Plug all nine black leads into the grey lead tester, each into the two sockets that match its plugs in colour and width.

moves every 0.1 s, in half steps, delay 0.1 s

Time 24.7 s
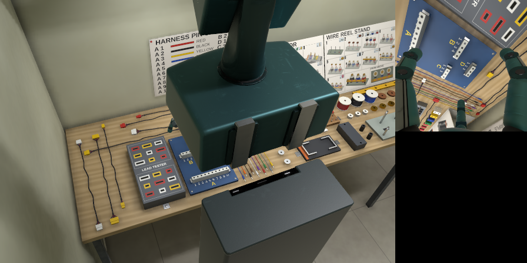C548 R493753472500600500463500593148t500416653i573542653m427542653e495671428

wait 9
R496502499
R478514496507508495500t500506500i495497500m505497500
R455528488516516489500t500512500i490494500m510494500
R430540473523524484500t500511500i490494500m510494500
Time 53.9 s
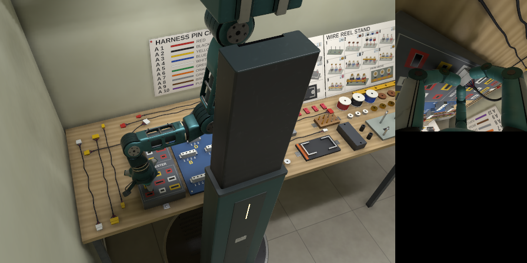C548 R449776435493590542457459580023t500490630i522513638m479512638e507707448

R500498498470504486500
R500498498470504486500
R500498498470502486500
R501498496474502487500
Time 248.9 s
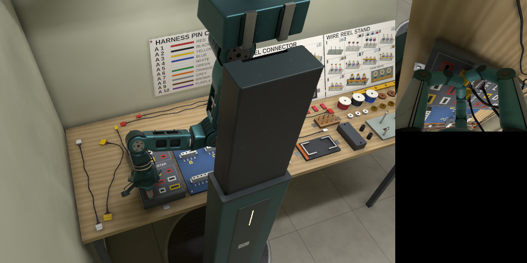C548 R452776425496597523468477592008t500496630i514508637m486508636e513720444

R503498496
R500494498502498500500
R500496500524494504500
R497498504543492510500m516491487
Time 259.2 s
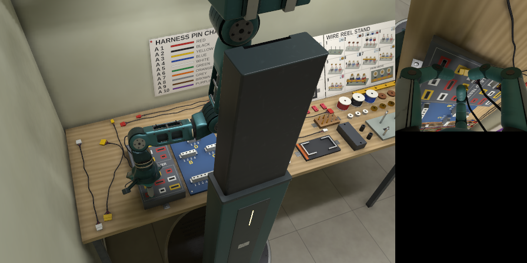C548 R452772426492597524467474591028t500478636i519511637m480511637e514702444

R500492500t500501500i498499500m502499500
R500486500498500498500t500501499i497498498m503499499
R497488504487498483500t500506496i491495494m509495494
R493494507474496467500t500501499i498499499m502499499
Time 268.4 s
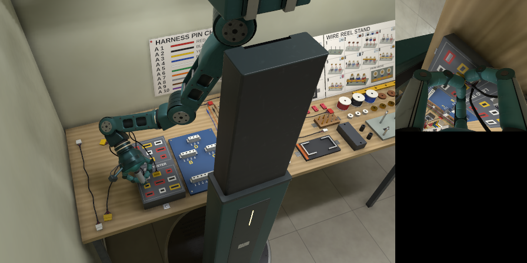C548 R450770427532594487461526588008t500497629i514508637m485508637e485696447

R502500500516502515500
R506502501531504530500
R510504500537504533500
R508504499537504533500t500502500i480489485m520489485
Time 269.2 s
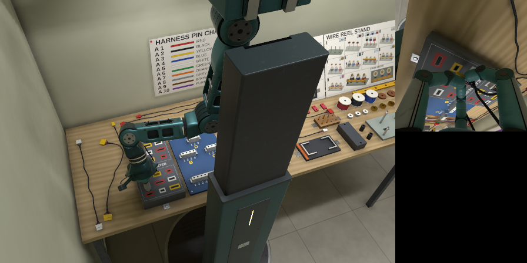C548 R450772428499597524464477591006t500498629i513508638m485509638e509702443

R502508498522502522500t500491508i496497499m506496499
R502506498517502517500t500491507i495497498m507496498
R502506500510502510500i494497497m508495497
R500506500t500498501i493496496m508495496
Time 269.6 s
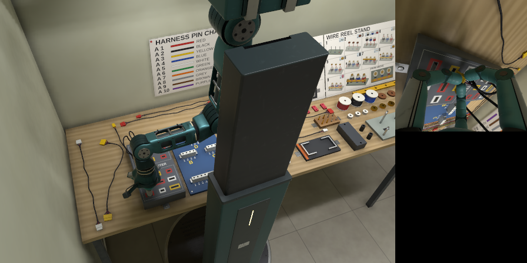C548 R450773429484590541471456585011t500491635i514508639m486508639e515703444

Ri492495495m509495495
Ri491495494m509495494
Ri490494493m510494493
Ri489494493m511494493
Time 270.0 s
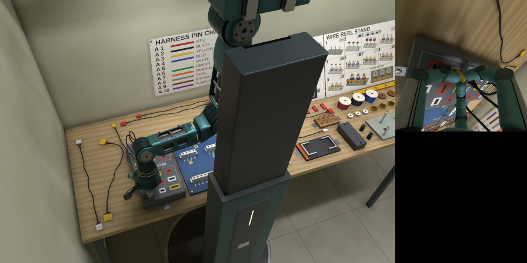C548 R450774429482589542472454584012t500489636i514508640m487508640e516703444

Ri488493492m511493492
R502502500498500500500i487493491m512493491
R502506500494500499500
R504508501492500499500i486492490m513492490
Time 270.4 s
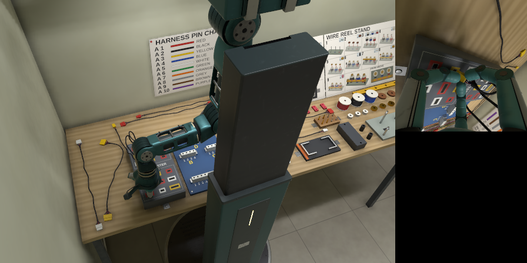C548 R451774429482589542472455585012t500489636i514508640m487508640e516703444

R504510499i485491489m514492489
R505510495492498497500i484491488m514492488
R505506495485498493500i484491487m515491488
R502500498477498490500i483490486m516491487
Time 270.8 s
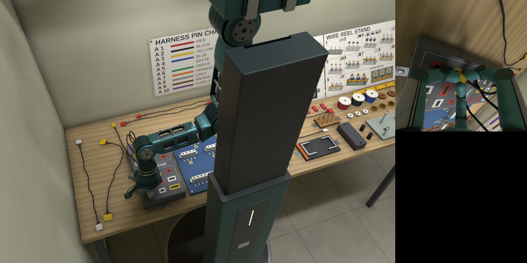C548 R451775428483591537472460587012t500489636i514508639m487508639e516703444

R503498496470498488500i482490486
R503498496468498488500i482489485m517490486
R503500496468498488500i481489484m517490485
R503500496475498491500i480489483m518490485
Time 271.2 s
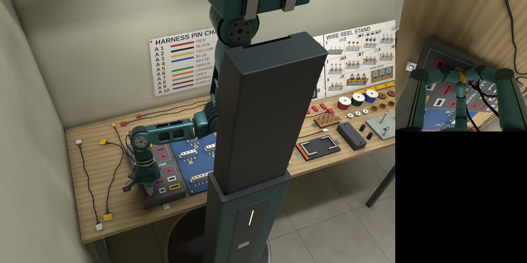C548 R451775428490598518468480593012t500489636i514508639m487508639e515703445

R503500496487500496500i480488482m519489484
Ri479488481m519489483
Rm520489483
Ri478487480m520488482
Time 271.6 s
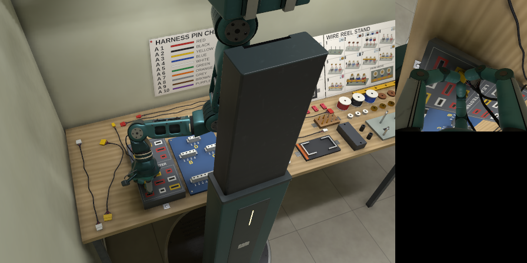C548 R451775427494600506467492594012t500489636i514508639m487508639e514702445

R503500494506498501500i477487479m521488481
R505498493519498506500i477487478
R505496493533498510500i476486477m522487480
R505496493542498514500i476486476m522487479
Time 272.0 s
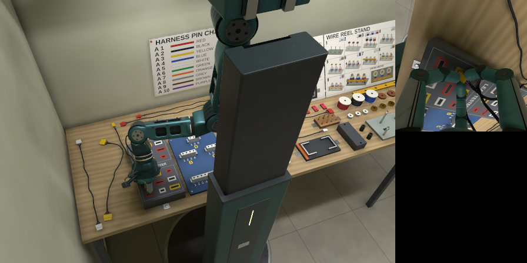C548 R451775427492599513467485593012t500489636i514508639m487508639e515703445

R503498494542498516500i475486475m523487478
R503500496538498515500i475485475
R500500498528500511500i474485474m524486477
R498498498513500506500i474485473m524486476
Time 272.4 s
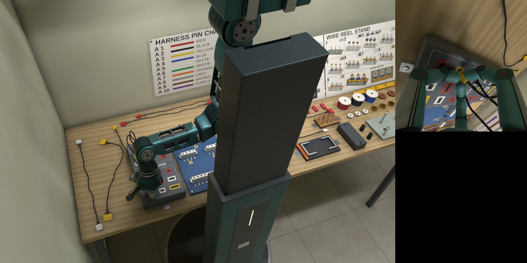C548 R452774427482589541469455583012t500489636i514508639m487508639e516703444

hold
Ri474485472m525486475
R502500500500500500500m525485474
Rm526485473
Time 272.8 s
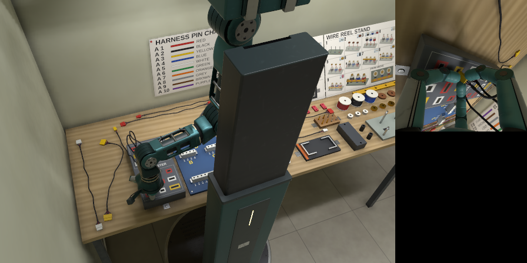C548 R452774427479586547470449581012t500489636i514508639m487508639e516703444

hold
hold
R500504502498500500500m526485472
R500506502
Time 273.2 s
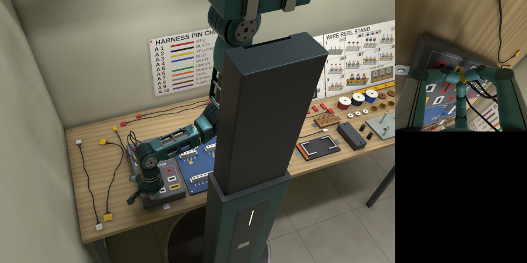C548 R452774427479586547470449581012t500489636i514508639m487508639e516703444

R502508502498500500500
R500508500
R500508500496500497500
R500506498491500496500
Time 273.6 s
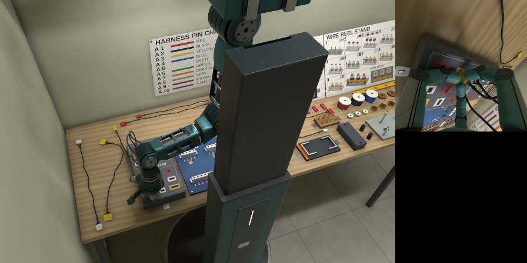C548 R452775427479587545470450581011t500490635i514508639m487508639e516703444

R503506496485498493500
R503504494481498490500t500498501
R505502493480498488500t500499501
R506500491478498488500
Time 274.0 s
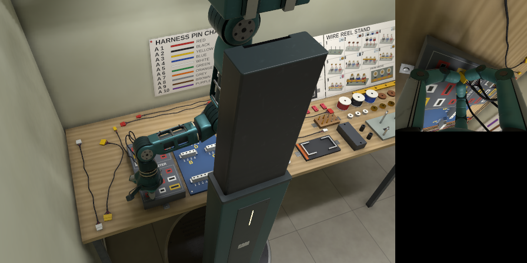C548 R452775426484592535467462586012t500489637i514508639m487508638e516703444

R504502491479500490500t500501500
R503502494481500492500
R503502496489500494500
hold
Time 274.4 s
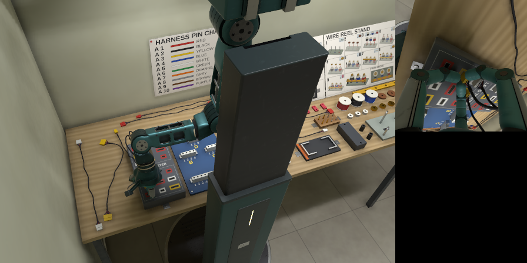C548 R453775425489597521465476591012t500489637i514508639m487508638e515703445

hold
hold
R500506498
R500508500502500502500
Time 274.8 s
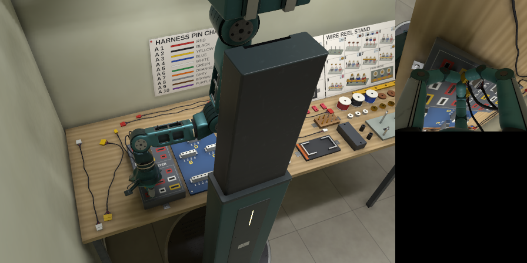C548 R452775425490597521464477591012t500489637i515508639m487508638e515703444

R502512500
R502514498
R500516500
R500516500
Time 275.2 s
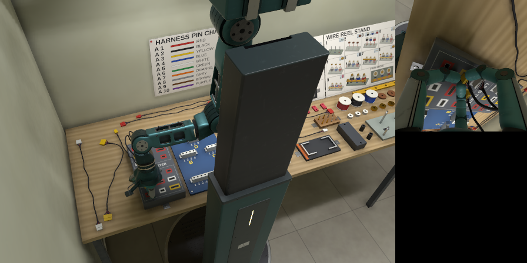C548 R452776425489597522465475590012t500490637i515508638m487508637e515703445

R502518500
R502518500
R502518500m526485475
hold
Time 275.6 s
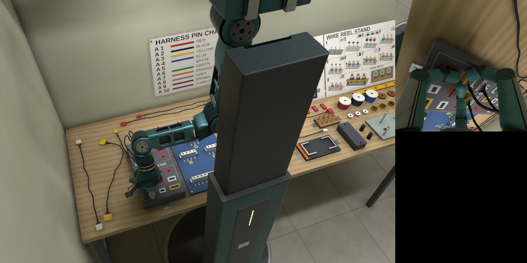C548 R452777425489597522465475590012t500490637i515508638m486508636e515703444

R502516500t500499500
Rm526485476
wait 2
R498500500500500500500m526485477
hold
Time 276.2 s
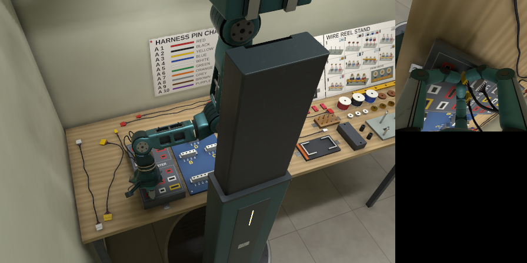C548 R452777425488597522465475590012t500490636i515509637m486508636e515703444

hold
Rm526485477
R500500500
hold
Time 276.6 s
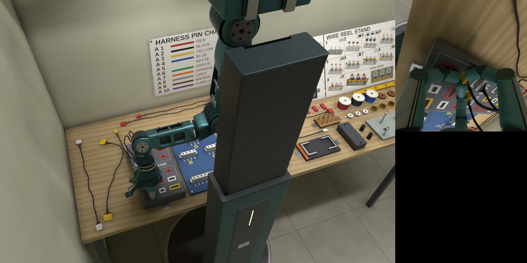C548 R452777425488597522465475590012t500489636i515508638m487508637e515703445

hold
hold
R500500500
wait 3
R500508500498500498500t500496500i476486474m522487478
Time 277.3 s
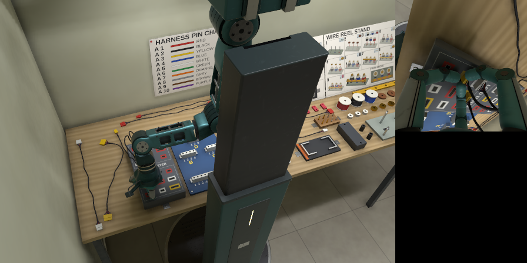C548 R453777425488597522465475590012t500489636i515508638m487508638e515703445

R500514502494500497500t500491500i481489476m518490480
R500514502493500495500t500489500i484491478m515492481
R500512502491500494500t500490501i485491480m513492483
R500508500491500496500t500489503i485491482m512493484
